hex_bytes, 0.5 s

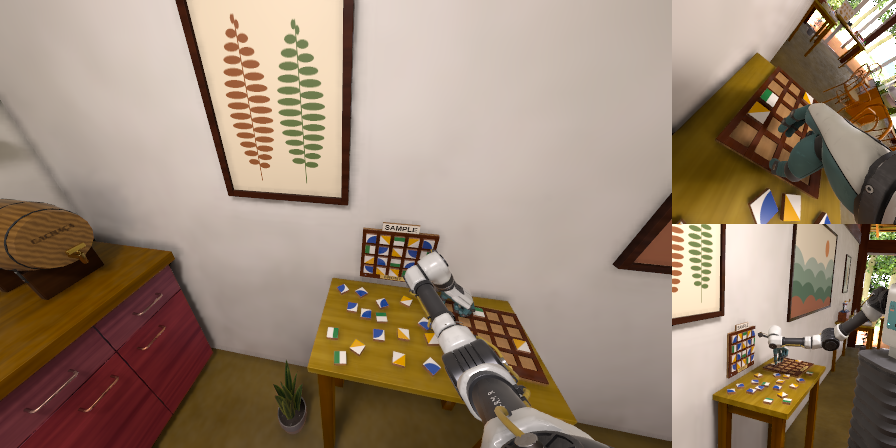R 406 665 518, 0 100 0, 97 0 -23, 45, tips 15 17 124, 24 77 125, 6 77 125, -10 40 66, -22 39 59. Base. Camera 730, 0 52 86, 100 0 0

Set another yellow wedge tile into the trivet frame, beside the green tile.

6E628E8088008137BA87A800800800800800800800800800800800800800800800800800800
